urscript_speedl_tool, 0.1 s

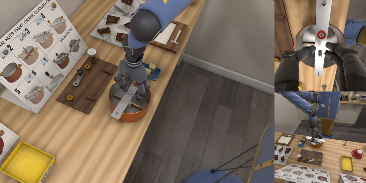R 28 802 516, 0 100 -3, 89 -2 -46, 27, tips 0 -25 175, 15 25 177, -15 25 177. Camera 901, 6 84 54, 100 -7 0

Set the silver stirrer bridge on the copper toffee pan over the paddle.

speedl(in_tool([0.003, 0.004, 0.004, 0.00, 0.00, 0.00]), a=5)
rq_move(234)
set_thumb([0.000, 0.000, 0.000])
set_index([0.000, 0.000, 0.000])
set_middle([0.000, 0.000, 0.000])
